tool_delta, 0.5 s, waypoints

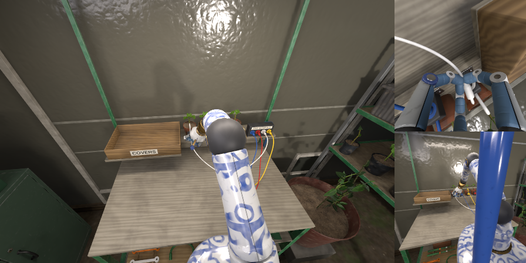R -30 600 675, -35 83 44, -55 -56 62, 0, tips 0 -1 132, 9 9 132, -8 4 132. Base. Camera 795, 0 62 79, 100 0 0

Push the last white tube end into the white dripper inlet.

R510491492500500500523t500520480i474481472m525486472 B500500500
